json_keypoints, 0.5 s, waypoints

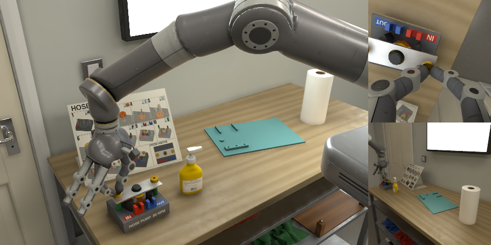R 454 561 954, -1 0 -100, -38 92 0, 2, tips 0 -14 176, 30 125 157, 0 11 179, -30 124 157. Base. Camera -308 716 1535, 80 -38 -46, -44 -90 -1
{"arm": {"points": [454.6, 560.5, 1073.6, 458.1, 550.4, 953.5, 449.6, 570.8, 953.6], "thumb": [0.0, -14.1, 175.6], "index": [30.3, 124.9, 156.8], "middle": [0.0, 11.2, 178.6], "ring": [-30.3, 124.3, 157.3]}, "base": [0.0, 0.0, 0.000]}

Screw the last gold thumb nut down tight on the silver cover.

{"arm": {"points": [456.2, 560.2, 1072.5, 452.1, 551.0, 952.6, 459.3, 569.7, 952.5], "thumb": [0.0, -1.6, 170.5], "index": [30.3, 117.3, 163.3], "middle": [0.0, -9.7, 168.6], "ring": [-30.3, 116.8, 163.7]}, "base": [0.1, 0.0, 0.000]}
